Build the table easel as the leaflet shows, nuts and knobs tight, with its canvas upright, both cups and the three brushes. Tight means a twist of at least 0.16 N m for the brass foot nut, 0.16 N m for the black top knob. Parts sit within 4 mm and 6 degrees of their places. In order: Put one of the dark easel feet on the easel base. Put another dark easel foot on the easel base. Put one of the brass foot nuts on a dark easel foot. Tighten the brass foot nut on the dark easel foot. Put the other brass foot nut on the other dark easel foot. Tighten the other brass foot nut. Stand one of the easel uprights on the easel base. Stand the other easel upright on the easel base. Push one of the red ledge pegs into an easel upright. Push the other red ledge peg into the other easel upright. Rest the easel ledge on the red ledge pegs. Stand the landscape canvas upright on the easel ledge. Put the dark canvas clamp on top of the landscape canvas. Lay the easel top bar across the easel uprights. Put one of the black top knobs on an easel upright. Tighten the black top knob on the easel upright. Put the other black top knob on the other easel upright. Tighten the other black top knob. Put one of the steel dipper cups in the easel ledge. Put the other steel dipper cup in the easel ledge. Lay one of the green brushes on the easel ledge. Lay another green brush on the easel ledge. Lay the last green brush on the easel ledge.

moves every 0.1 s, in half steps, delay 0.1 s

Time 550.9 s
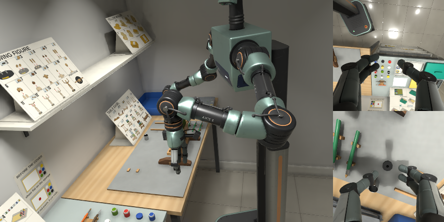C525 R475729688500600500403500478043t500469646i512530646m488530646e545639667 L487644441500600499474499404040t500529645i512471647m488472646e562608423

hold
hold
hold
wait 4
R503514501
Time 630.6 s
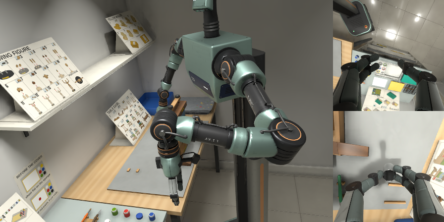C525 R457723662484599495401484503020t500481645i512518646m488518647e506595669 L483644406500600499495499400040t500529645i512471647m488472646e559608404

R480472402
R487468399
R496464399499502498500
R500462398500504496500
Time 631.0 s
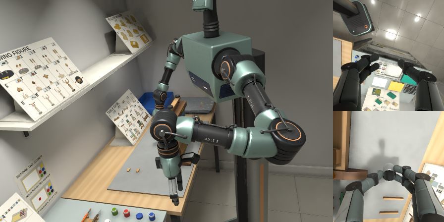C525 R452716638482598493402482502020t500481645i512518646m488518647e502594669 L483644406500600499495499400040t500529645i512471647m488472646e559608404

R505460400501504493500
R504460398499504494500
R506462402500504496500
R505460400500506496500
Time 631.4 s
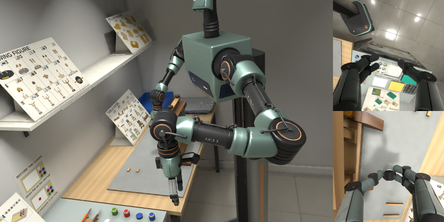C525 R453709620486599494401486504020t500481645i512518646m488518647e508603668 L483644406500600499495499400040t500529645i512471647m488472646e559608403

R504460403502506495500
R504462403502504495500
R507468410502504495500
R509470415504506494500
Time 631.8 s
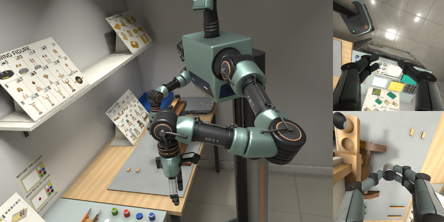C525 R453701599489599496401489508020t500481645i512518646m488518647e521630653 L483644406500600499495499400040t500529645i512471647m488472646e559608404

R523476422506510493500
R542488436508514492500
R560500448509518490500
R579514470512520488500
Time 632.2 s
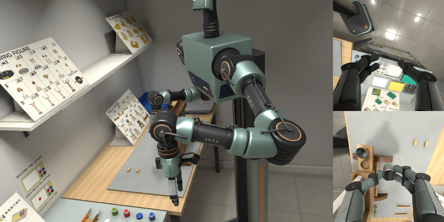C525 R459697584494600501401494516020t500481645i512518646m488518647e532651621 L483644406500600499495499400040t500529645i512471647m488472646e559608404

R590528492514522487500
R570538505511518491500
R543542508507512495500
R518528505
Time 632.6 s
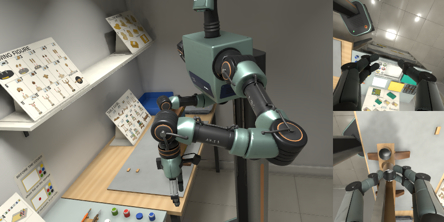C525 R476705581502600510404500530020t500481645i512518646m488518647e550650597 L484644405500600499495499400040t500529645i512471647m488472646e559608404

hold
hold
hold
hold
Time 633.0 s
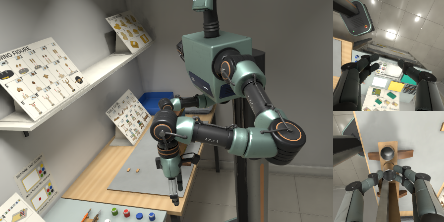C525 R476706582503599510405500530020t500481645i512518646m488518647e551650597 L483644406500600499495499400040t500529645i512471647m488472646e559608404

hold
hold
hold
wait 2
R500500504
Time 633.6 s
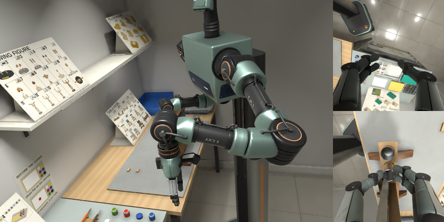C525 R476706582503599510405500530020t500481645i512518646m488518647e551650597 L483644406500600499495499400040t500529645i512471647m488472646e559608404

R501500506
hold
hold
hold
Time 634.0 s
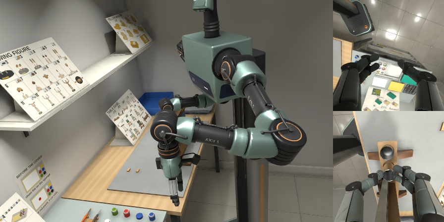C525 R476706582503599510405500530020t500481645i512518646m488518647e551650598 L483644406500600499495499400040t500529645i512471647m488472646e559608404

R502500504
R502504504
R502508506
R502510506
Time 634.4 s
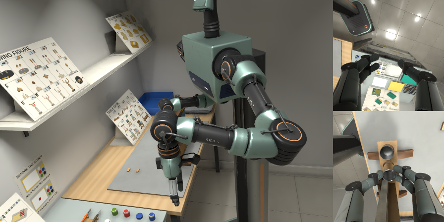C525 R476707582503599510405500530020t500481645i512518646m488518647e551650599 L483644405500600499495499400040t500529645i512471647m488472646e559608404

R502512504
R503512503
R503510503
R502510504
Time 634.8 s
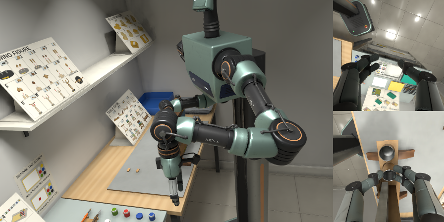C525 R476710583503599510405500530020t500481645i512518646m488518647e551650599 L483644405500600499495499400040t500529645i512471647m488472646e559608404

R502498504
R502496504
hold
hold
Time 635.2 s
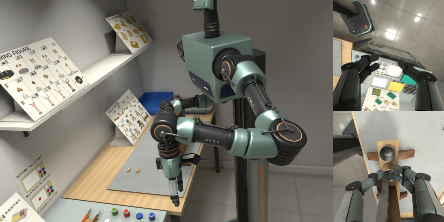C525 R476709583503599510405500530020t500481645i512519646m488518646e551650599 L483644406500600499495499400040t500529645i512471647m488472646e559608404

hold
hold
Rt500509497i500493498m500492497
R502500504500504500500
